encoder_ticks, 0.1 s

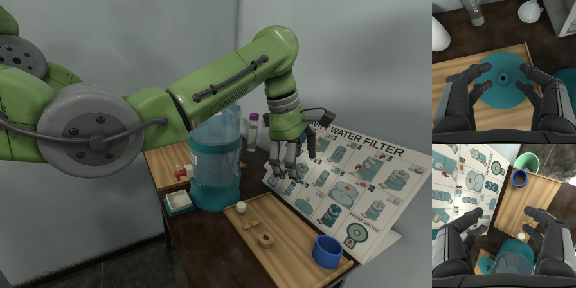R joints 6 -17 71 58 135 111 -51, 566 -289 237, 33 -19 -93, -94 -15 -30, 70, tips 18 -44 147, 18 43 147, -18 43 147, -18 -43 147. L joints 3 12 26 52 40 -70 72, 684 149 105, 52 -28 -81, -48 -88 0, 48, tips 18 34 147, 18 -30 147, -18 -29 147, -18 30 147. Torso joints 785. Base. Camera 160 -473 471, 58 70 -42, 77 -64 1
2120,1850,2860,2706,3588,3314,1465,70,18,-44,147,18,43,147,-18,43,147,-18,-43,147,2078,2187,2341,2637,2503,1253,2872,48,18,34,147,18,-30,147,-18,-29,147,-18,30,147,785,0,0,2048

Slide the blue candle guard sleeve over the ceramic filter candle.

2142,1843,2825,2710,3618,3225,1392,72,18,-44,147,18,44,146,-18,44,146,-18,-44,147,2078,2187,2341,2638,2503,1254,2872,37,19,30,147,18,-31,147,-18,-30,147,-18,30,148,785,0,0,2048
